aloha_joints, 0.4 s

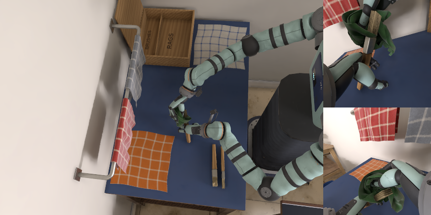R joints 66 10 -38 57 80 -49 48, 609 127 144, -21 75 -63, 96 27 -1, 0, tips 13 31 106, 19 42 106, 3 38 104. L joints 40 37 -45 98 26 -66 109, 574 110 36, 28 -43 -86, -93 -33 -14, 46, tips 13 -10 105, 18 -69 106, 4 -68 105. Torso joints 237. Base. Camera 519 560 1364, 13 -37 -92, -99 -12 -9
[0.693, 0.638, -0.792, 1.709, 0.456, -1.144, 1.907, 0.57, 0.013, -0.010, 0.105, 0.018, -0.069, 0.106, 0.004, -0.068, 0.105, 1.145, 0.178, -0.656, 1.000, 1.403, -0.854, 0.841, 0.00, 0.013, 0.031, 0.106, 0.019, 0.042, 0.106, 0.003, 0.038, 0.104, 0.237, 0.000, 0.000, 0.000]

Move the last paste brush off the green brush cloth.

[0.702, 0.600, -0.819, 1.671, 0.431, -1.156, 1.903, 0.54, 0.013, -0.010, 0.105, 0.018, -0.065, 0.105, 0.004, -0.068, 0.105, 1.135, 0.164, -0.659, 1.001, 1.384, -0.824, 0.847, 0.00, 0.018, 0.070, 0.083, 0.014, 0.017, 0.091, 0.005, 0.027, 0.098, 0.235, 0.000, 0.000, 0.000]
